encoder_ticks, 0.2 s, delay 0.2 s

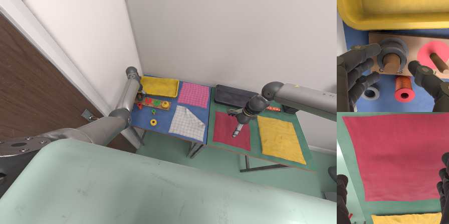R joints 88 51 -115 95 -64 -3 136, 513 -326 124, 0 1 -100, 100 -4 0, 126, tips 0 -75 145, 23 74 147, 0 74 147, -23 74 147. L joints 37 7 8 53 21 -89 57, 653 376 60, 1 2 -100, -4 -100 -3, 48, tips 0 31 145, 23 -25 145, 0 -34 147, -23 -26 146. Torso joints 865. Base. Camera 124 14 777, 51 11 -85, 22 -98 0
3053,2628,744,3130,1323,2011,3596,126,0,-75,145,23,74,147,0,74,147,-23,74,147,2470,2126,2134,2648,2283,1035,2694,48,0,31,145,23,-25,145,0,-34,147,-23,-26,146,865,0,0,2048

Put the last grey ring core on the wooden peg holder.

3053,2628,744,3129,1323,2011,3596,126,0,-75,145,23,74,147,0,74,147,-23,74,147,2425,2142,2141,2765,2236,953,2599,73,0,45,145,23,-43,147,0,-46,146,-23,-43,147,865,0,0,2048
